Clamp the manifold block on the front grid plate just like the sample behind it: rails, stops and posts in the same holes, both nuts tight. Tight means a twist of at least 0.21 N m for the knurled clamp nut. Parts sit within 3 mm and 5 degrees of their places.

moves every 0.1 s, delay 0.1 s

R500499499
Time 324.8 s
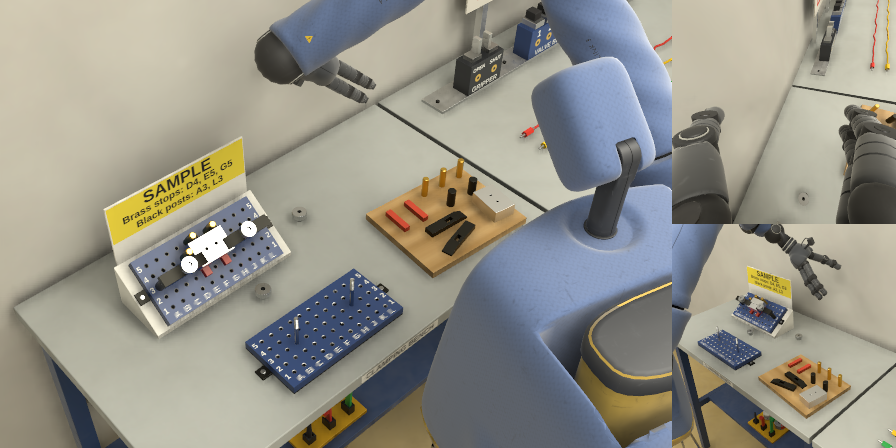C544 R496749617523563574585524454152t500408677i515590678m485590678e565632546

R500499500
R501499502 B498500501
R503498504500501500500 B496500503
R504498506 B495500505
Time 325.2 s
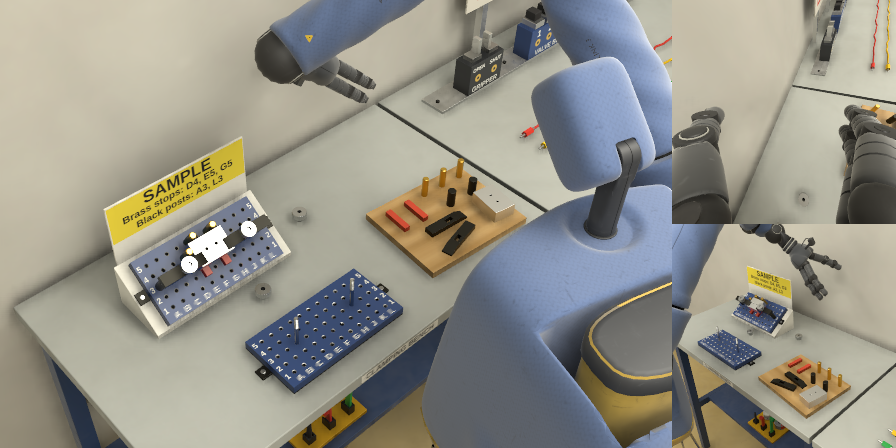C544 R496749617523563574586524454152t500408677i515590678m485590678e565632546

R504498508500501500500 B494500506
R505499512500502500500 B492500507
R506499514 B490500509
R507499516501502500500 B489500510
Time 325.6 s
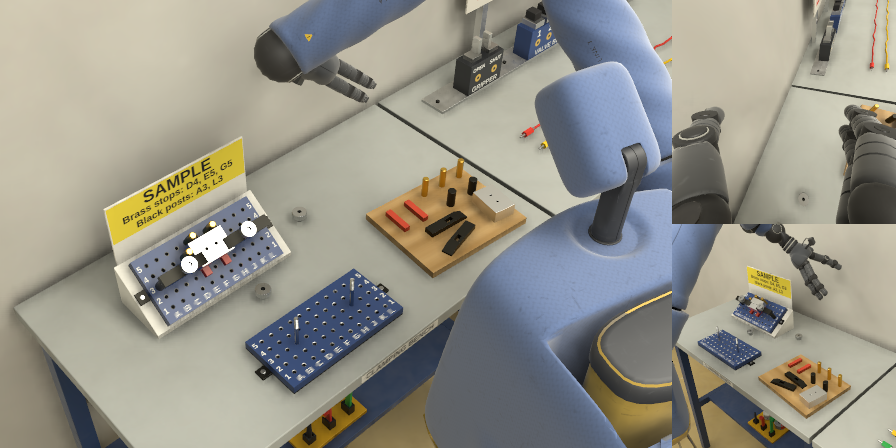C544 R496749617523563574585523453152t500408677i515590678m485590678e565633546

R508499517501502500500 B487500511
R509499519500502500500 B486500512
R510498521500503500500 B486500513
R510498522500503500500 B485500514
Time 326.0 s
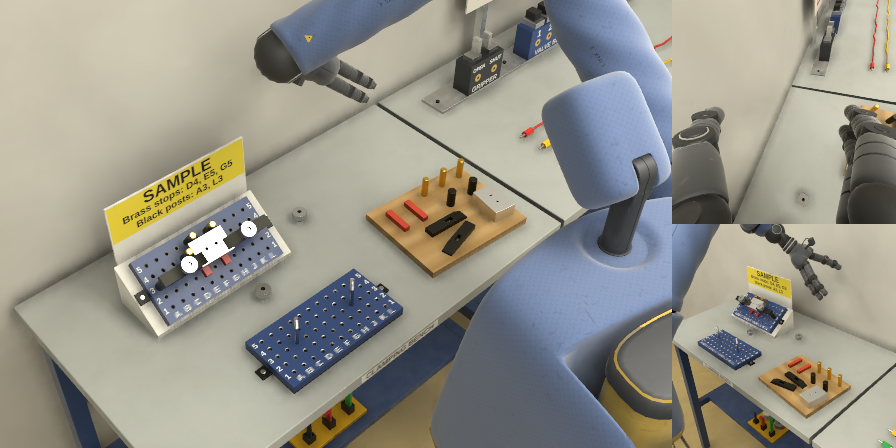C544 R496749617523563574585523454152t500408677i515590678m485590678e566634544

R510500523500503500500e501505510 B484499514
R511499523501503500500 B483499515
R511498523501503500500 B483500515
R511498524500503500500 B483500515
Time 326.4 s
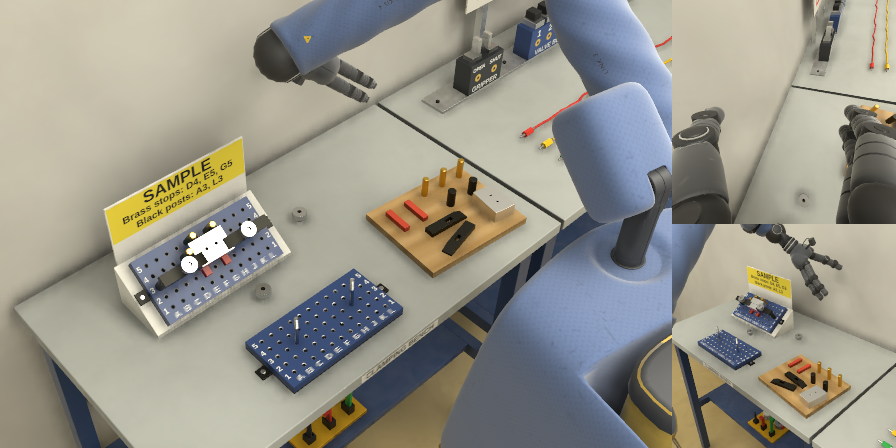C544 R496749617523563574585524453152t500408677i515590678m485590678e567635541

R510499524500503500500 B483500515
R510499524501503500500 B483500515
R510498522501502500500 B484500514
R510498521501502500500 B485500513
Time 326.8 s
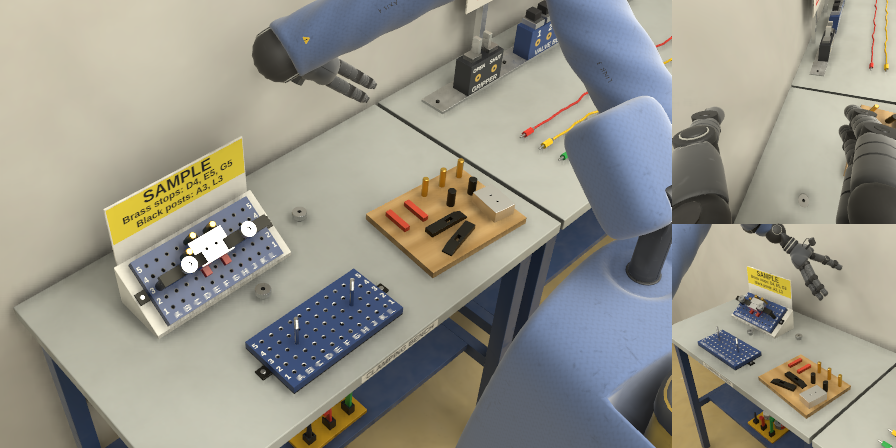C544 R496749617523563574585523453152t500408677i515590678m485590678e567637539

R510499521500503500500 B486500513
R508499519500503500500 B486500512
R507499517e500505507 B487500511
R507498515501501500500 B489499510
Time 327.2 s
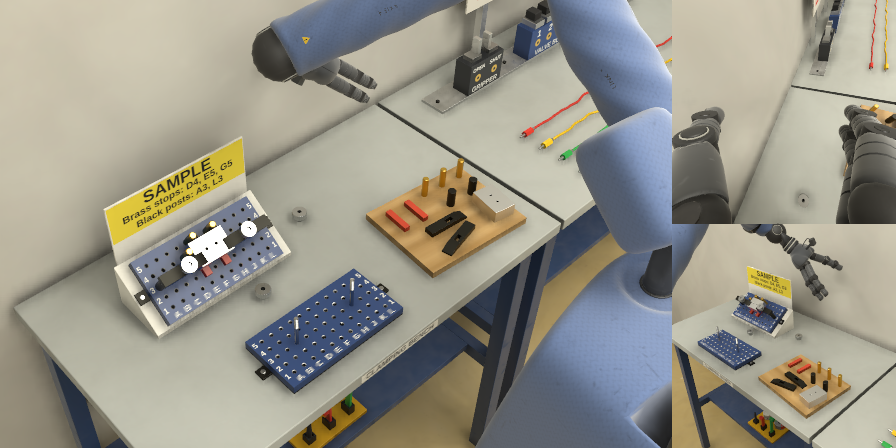C544 R496749618523563574585523453152t500408677i515590678m485590678e568639537

R506498513501502500500 B490499509
R505499512 B491500508
R504499509500501500500 B493500506
R503498506 B495500505
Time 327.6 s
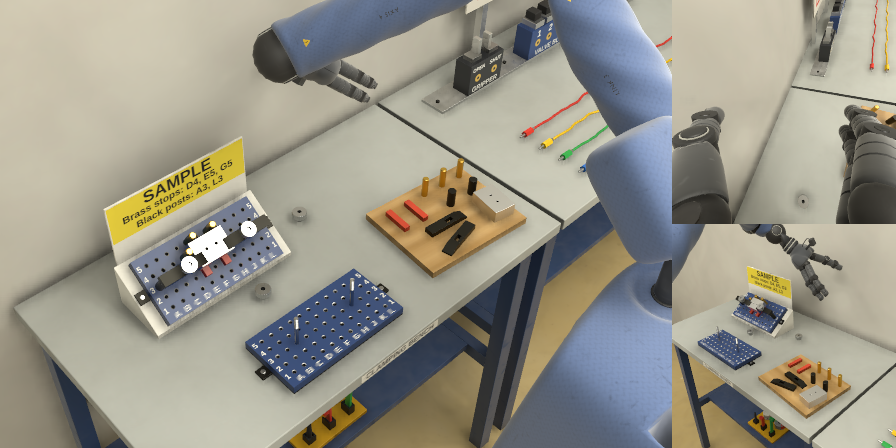C544 R496749618523563574585524454152t500408677i515590678m485590678e569640535

R502499504500501500500 B496500504
hold
hold
hold
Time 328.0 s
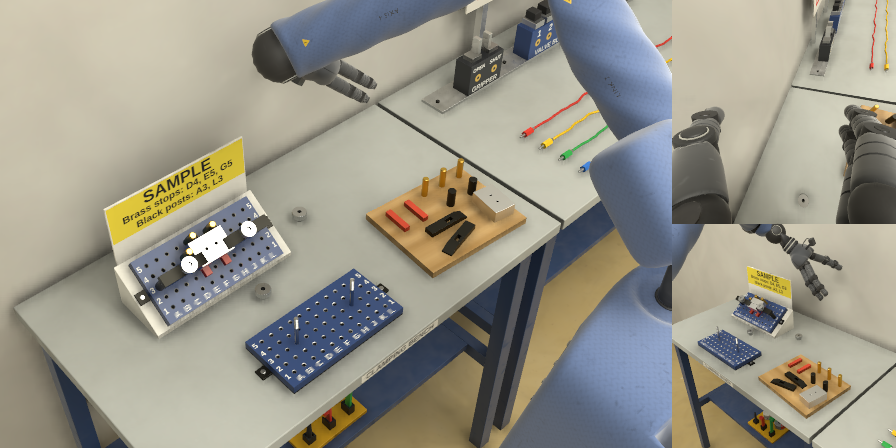C544 R496749617523563574585523453152t500408677i515590678m485590678e569641534

hold
hold
hold
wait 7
R501494498497499502500t500508500i500492500m500492500
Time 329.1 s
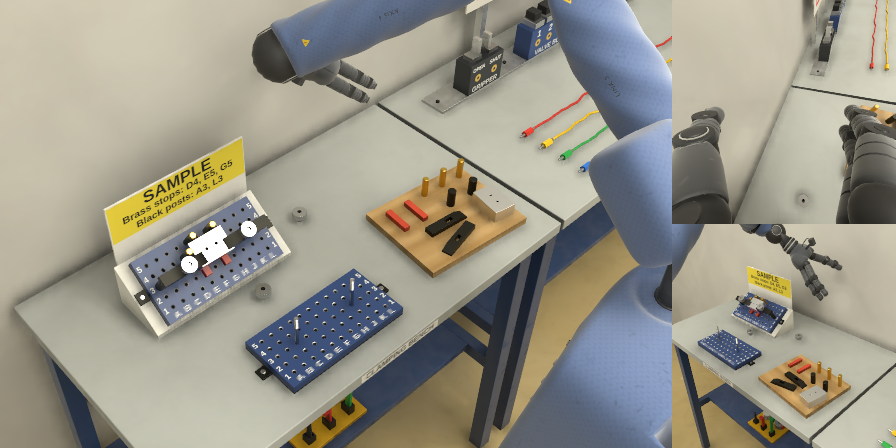C544 R496749617523563574585523453152t500408677i515590678m485590678e569641534

R503490497493497505500t500512500i500488500m500488500
R507487496489495508500t500511500i500489500m500489500
R510487493487494509500t500509499i500490499m500490499
R513488490485493510500t500507499i500489499m500489499
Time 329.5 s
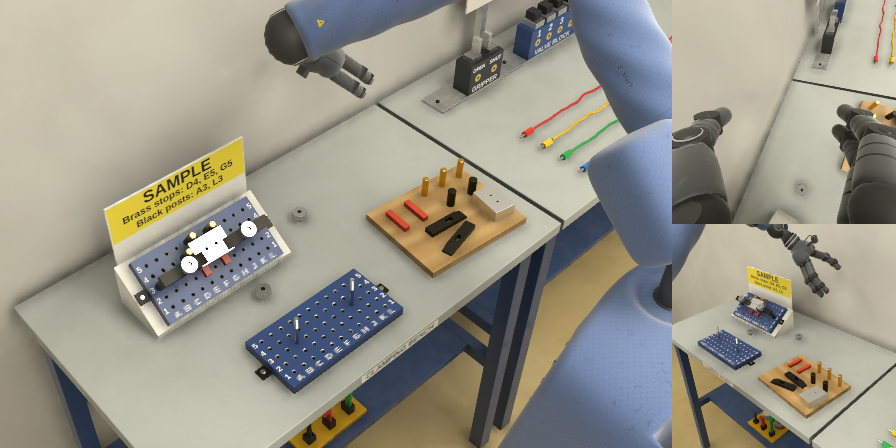C544 R497747617516571569586525455137t500419677i515579679m485579679e579636539

R514491488484491511500t500506500i500489500m500489500
R516492487484490511500t500506500i500488500m500488500
R517493486485489510500t500507500i500488500m500488500e569501532
R519493483485488510500t500508500i500488500m500488500e571504530
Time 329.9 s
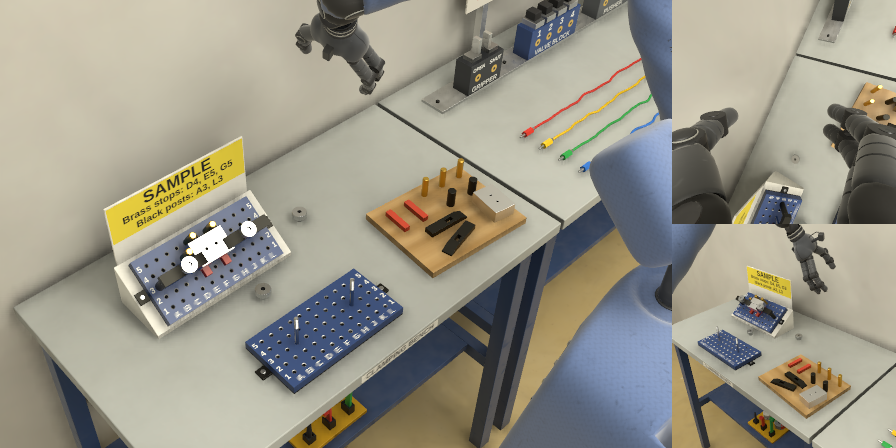C544 R502744612497585553587528459115t500428677i515565678m485565678e606632551

R522494480486486509500t500508500i500488500m500488500e573509529
R528496475490482506500t500509500i500488498m500488498e572510524
R533499470494478503500t500509500i500488493m500488493e568512519
R535506465498477498500t500510500i500488488m500488488e556520523
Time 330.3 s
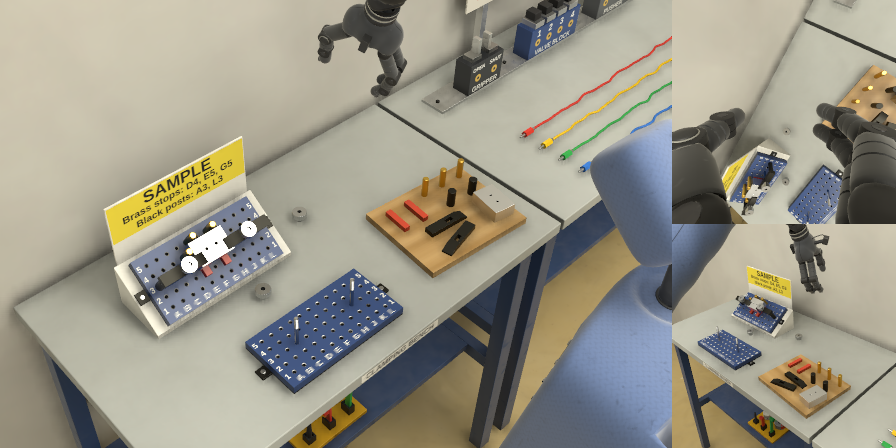C544 R511742604478591535591533473090t500438677i515550678m485550678e636633561

R534515466502476494500t500510500i500487485m500487485e541529529
R528528471505476492500t500510498i500489489m500489489e527534532
R523538476506476492500t500512490i500490494m500490494e516533528
R518545481506476491500t500512485i500491498m500491498e505525520
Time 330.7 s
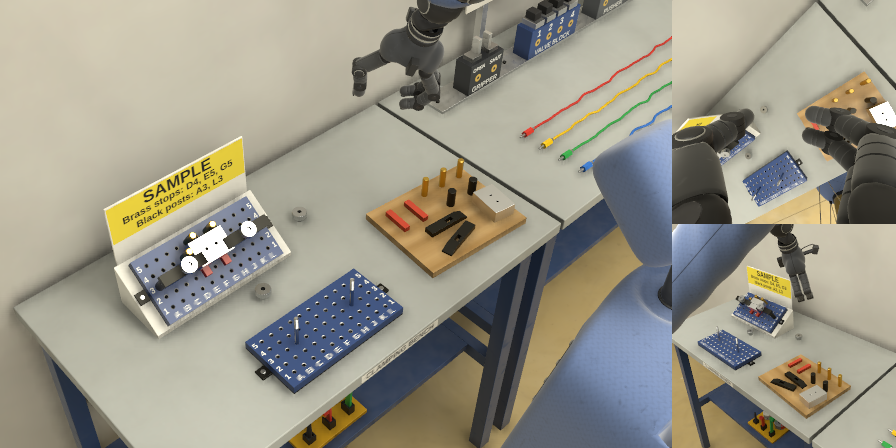C544 R525749590472592528596527506061t500450676i515533662m485533662e654643571

R514547485506477490500t500512485i500494499m500494499
R509548489505478490500t500510491i500495500m500495500
R506549492504480490500t500508496i500495500m500495500e480515513
R504546495501484491500t500506499e482522517
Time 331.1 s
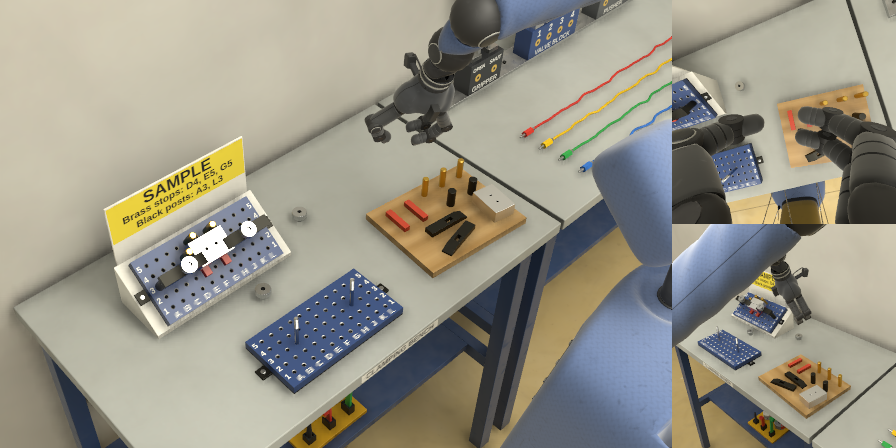C544 R531769584475593527591512540036t500466659i515525660m485525660e653651577

R502541497498487492500t500505500e489535525
R501532499496490495500t500507500e496535523
R501522500496494497500t500503499i500499499m500499499
R500509498498497499500t500507497i500494498m500494498
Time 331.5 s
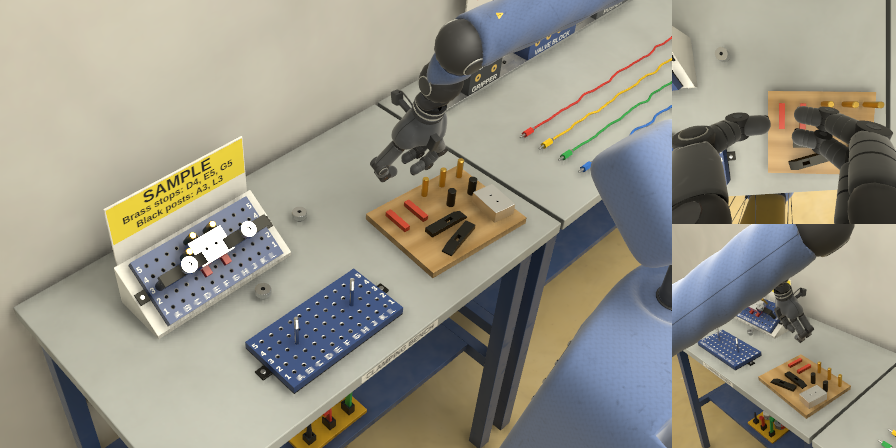C544 R533787583481596521581503558025t500474659i515521660m485521660e647662585

R500501497t500501500i500499500m500499500
Rt500506498i500495498m500495498
Rt500500502i500503501m500503501
hold
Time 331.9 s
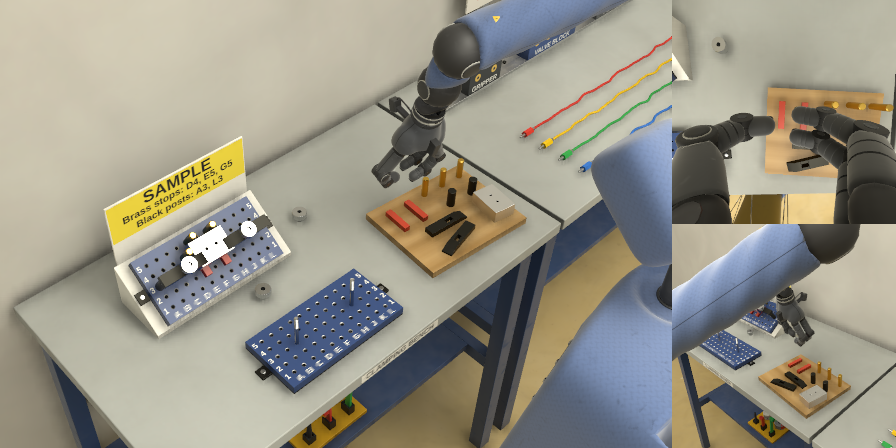C544 R533790583482596519580503560017t500478657i515518659m485518659e646664586

hold
R499498498
hold
hold
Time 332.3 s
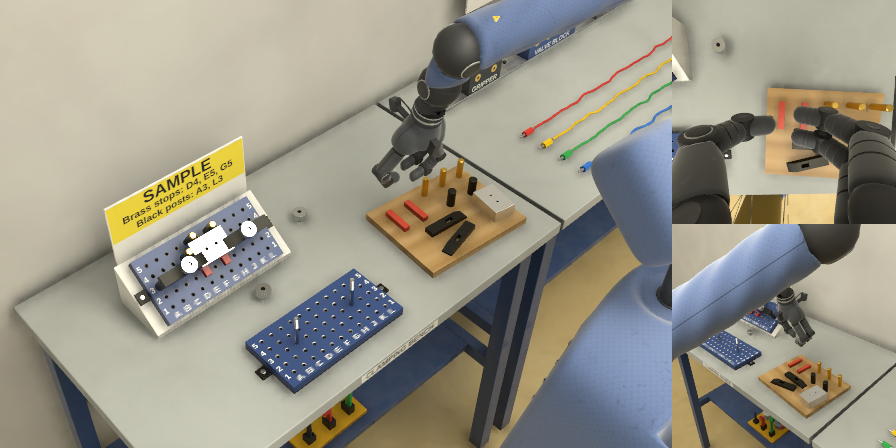C544 R533790583481596519580504560020t500478659i515520660m485520660e646664586

R500498498
hold
hold
R496498500499500498500
R493500501498500495500
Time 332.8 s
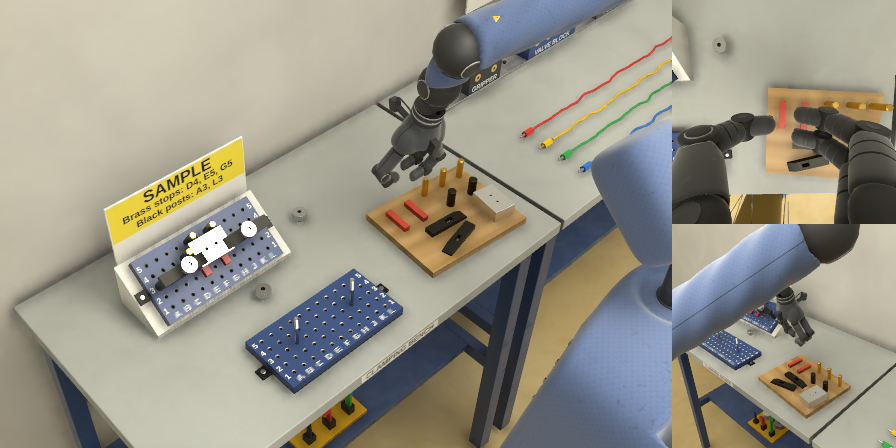C544 R533790583482597519580503560020t500478659i515520660m485520660e646664586

R492518501496501490500
R494539500493501486500
R496546500493500486500
R498540501495500488500e462534513
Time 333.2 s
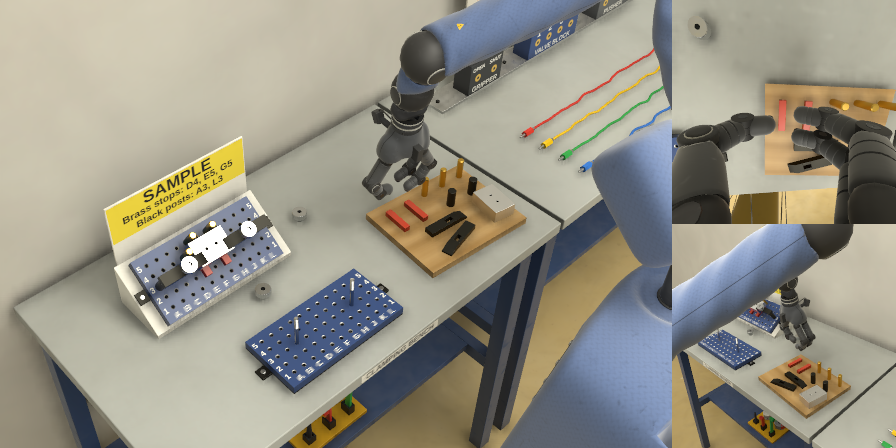C544 R530801583497599511580496560020t500478659i515520660m485521660e633667587

R499528499497500492500e474531512
R500519498498501495500
R500508498
R500502498
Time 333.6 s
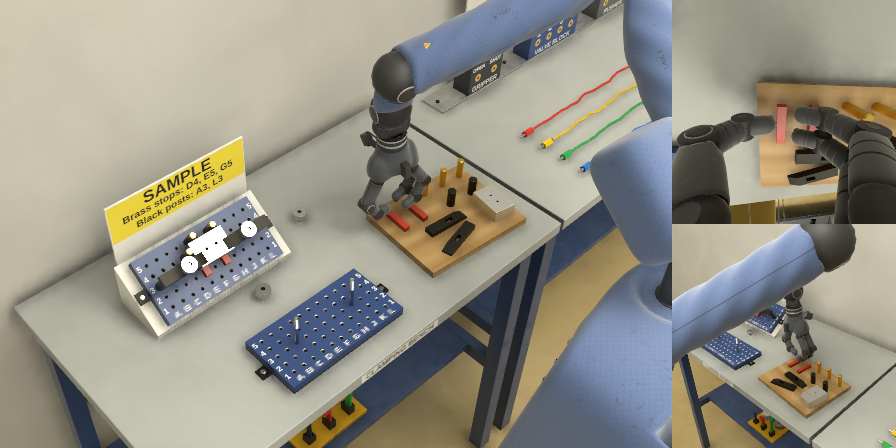C544 R530812584508599506580490559020t500478659i515521660m485521660e621677591

hold
hold
R500504500500499500500
R500510501
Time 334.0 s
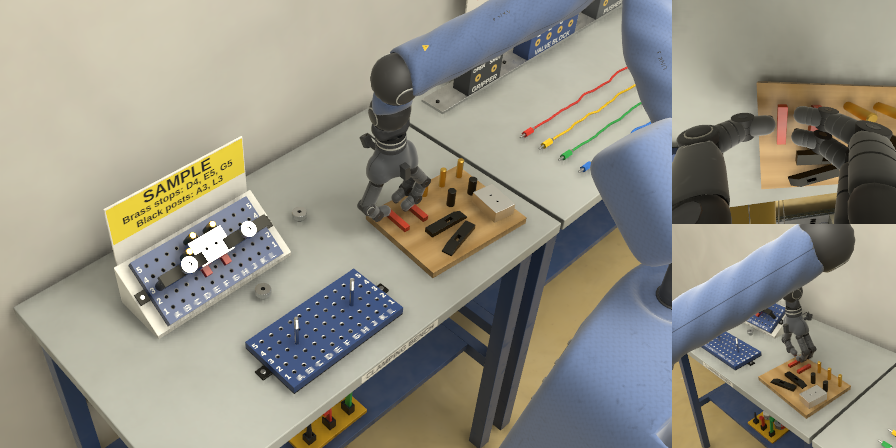C544 R530813584508599506580490560020t500478659i515521660m485521660e620678591

R500513500
R500511499t500505500i500496500m500496500
R500506498t500506500
R500501499i500495500m500495500
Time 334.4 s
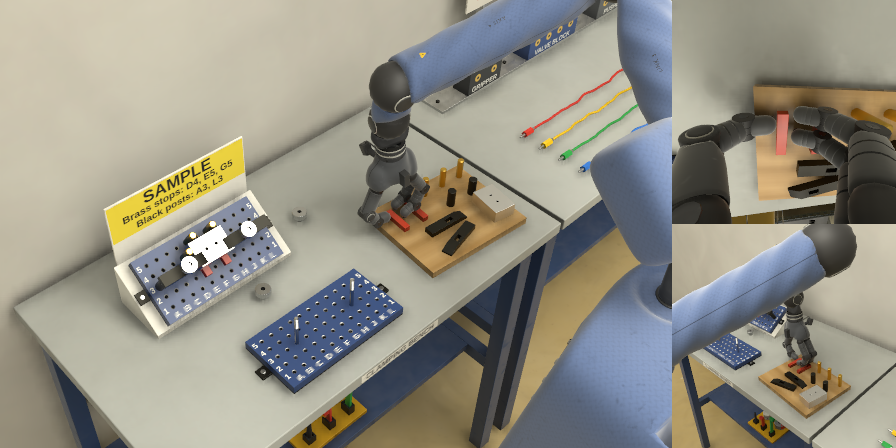C544 R530818584508599506579490560016t500481659i515519660m485519660e619681592

R500499499t500499500i500495500m500495500
Ri500500501m500499500
Rt500502498i500499499m500499499
Rt500506497i500498498m500498498
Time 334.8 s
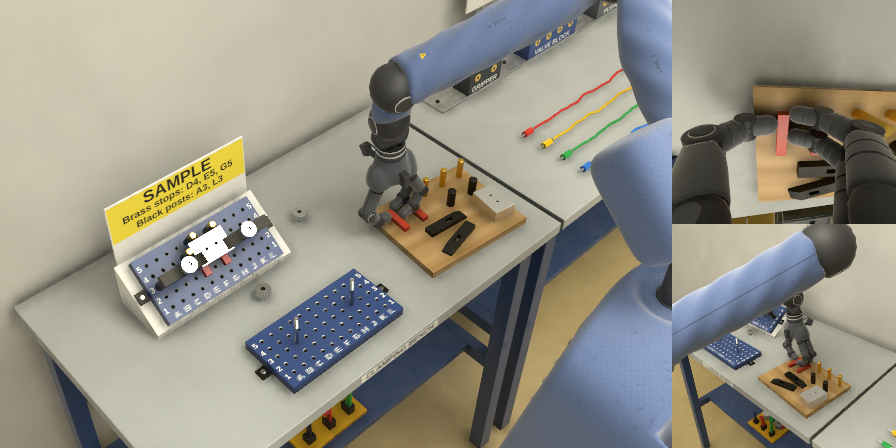C544 R530818584508599506579490560012t500481659i515516660m485516660e619681593

Rt500508496i500495497m500495497
hold
Rt500507497i500495498m500495498
hold
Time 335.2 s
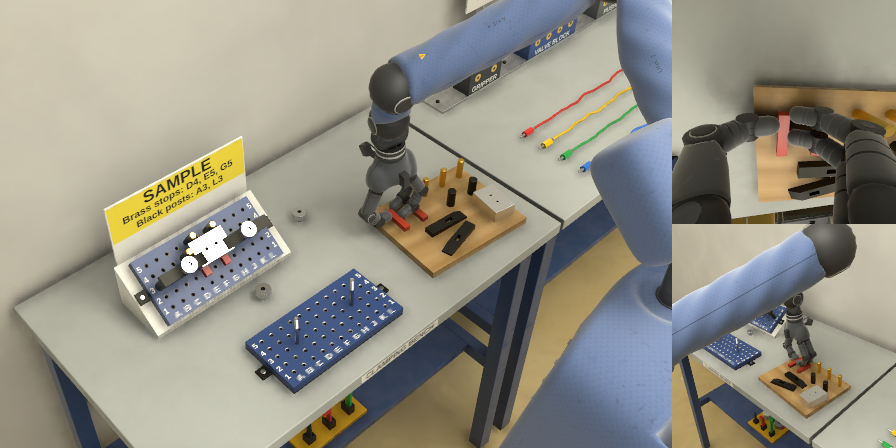C544 R530818584508599506579490560010t500483658i515515659m485515659e618681593

Ri500495498m500495498
hold
R500498499
R500496499
R500493499
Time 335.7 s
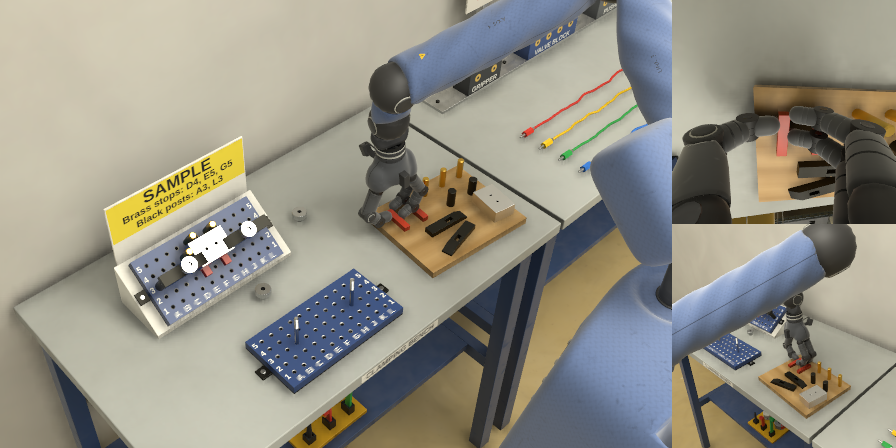C544 R530818584508599506579490560009t500484658i515515659m485515659e618681593

R500489499
R500485498
R500483498501500501500
R500480497503500504500
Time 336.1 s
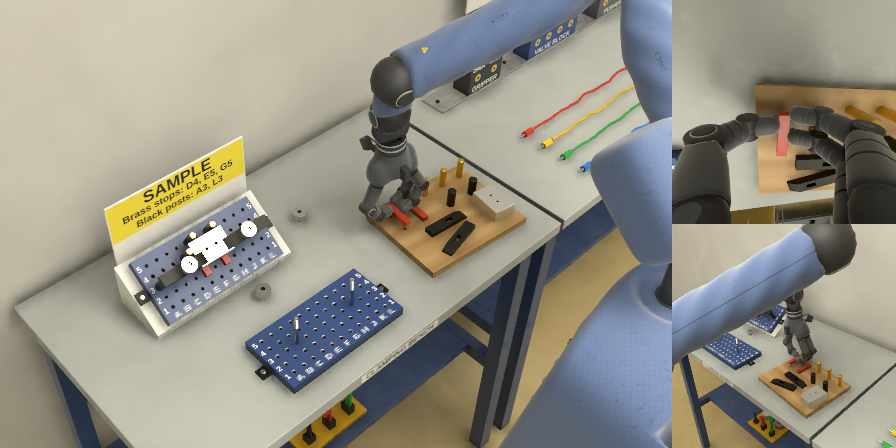C544 R530814584508599506579490560009t500484658i515515659m485515659e620679592

R499476495505499508500e524489499
R497468490509498514500e534485498
R493462481511498519500e539484497
R486462469511498520500e531487497
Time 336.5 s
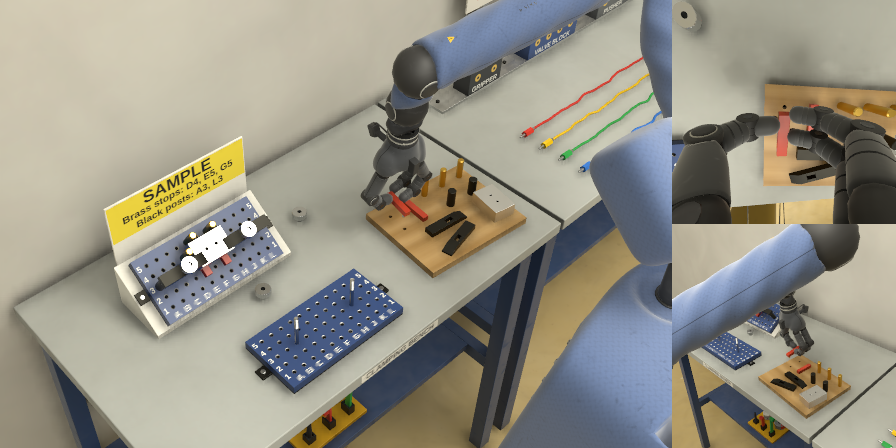C544 R529803582492598516579496561009t500484658i515515659m485515659e629674591

R479467459509497519500e515489495
R473476452504497515500e495491493
R470483448500497510500
R469490447498497505500
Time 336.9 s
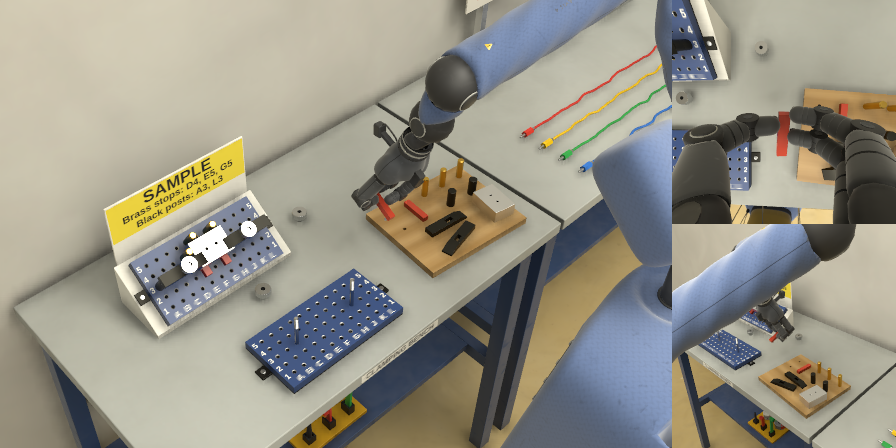C544 R519790564468591525576509564009t500484658i515515659m485515659e634667588

R469495446497497503500e461495491
R469498446496497502500e458497489
R469500446496497501500e457499488
R468504447495497497500e450501485
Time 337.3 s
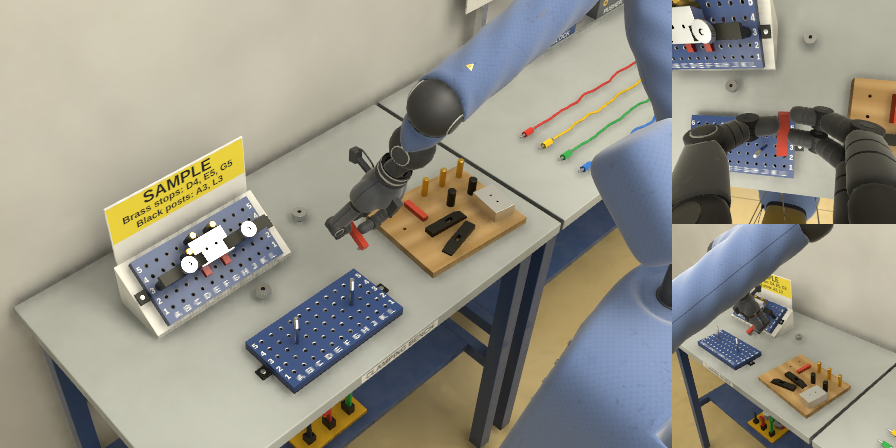C544 R506789542464591520573515566009t500484658i515515659m485515659e617663583

R468508447494497492500e443505482
R470513452494498486500e436513481
R473519457494499480500e431517476
R479523468495500478500
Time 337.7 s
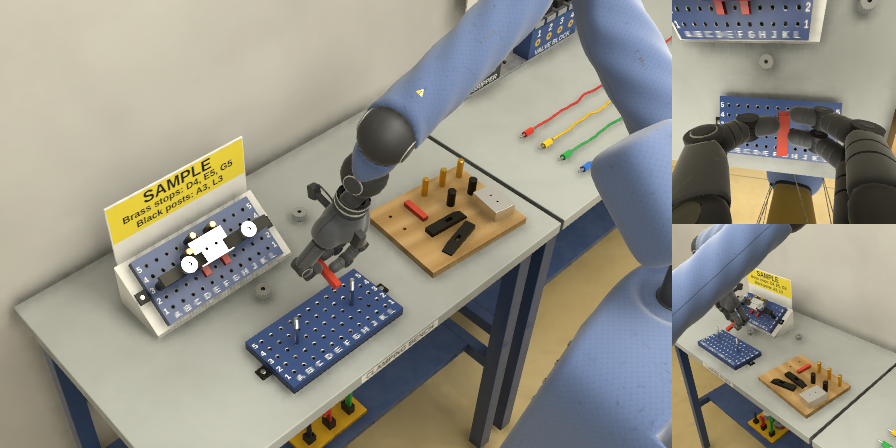C544 R493794521478597512573508567009t500484658i515515659m485515659e592664574

R485527476496500479500
R491523486498500483500
R496517494499500488500
R499508498499500494500
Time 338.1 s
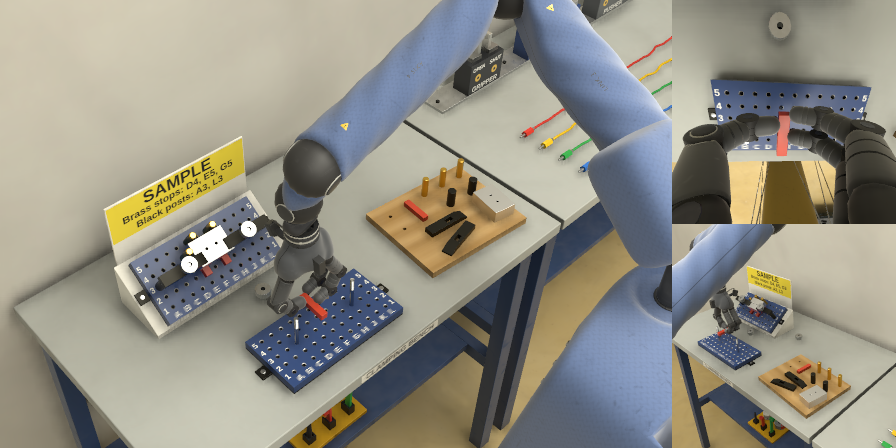C544 R487804513506600507574491567009t500484658i515515659m485515659e567671562

hold
hold
R501503499501500500500
R501507498
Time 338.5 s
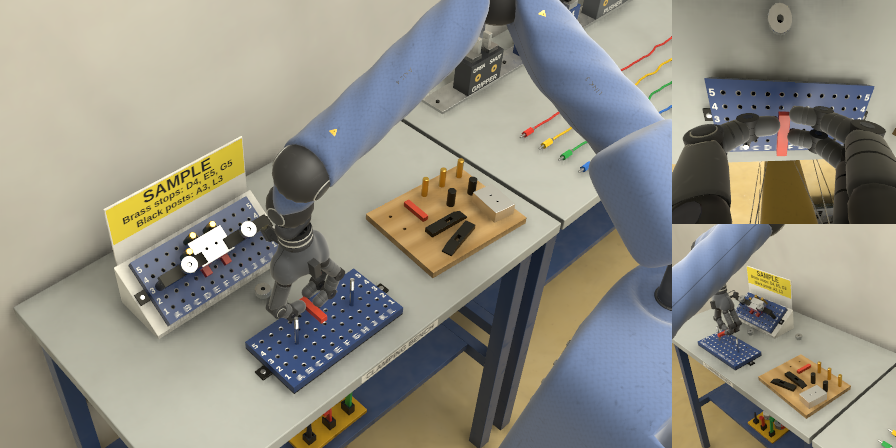C544 R487806513509599506573489567009t500484658i515515659m485515659e563673561

R501509498
R501509498500499500500
R501509498i500494498m500494498
R502508498
